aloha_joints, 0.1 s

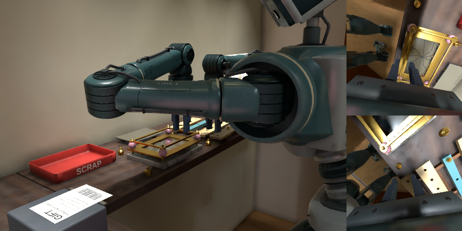R joints 94 30 -86 122 -84 94 -157, 338 -68 907, 0 0 -100, 93 -36 1, 36. L joints 91 36 -76 123 99 -102 0, 343 102 944, 1 -1 -100, 100 3 1, 26. Torso joints 300. Base. Camera -194 821 1191, 60 -76 -23, -79 -62 -2
[1.591, 0.630, -1.318, 2.148, 1.722, -1.774, -0.008, 0.23, 1.641, 0.526, -1.501, 2.126, -1.467, 1.632, -2.739, 0.32, 0.300, 0.000, 0.000, 0.000]

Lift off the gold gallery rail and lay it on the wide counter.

[1.587, 0.631, -1.321, 2.150, 1.717, -1.771, -0.005, 0.23, 1.641, 0.526, -1.501, 2.126, -1.467, 1.632, -2.739, 0.32, 0.300, 0.000, 0.000, 0.000]
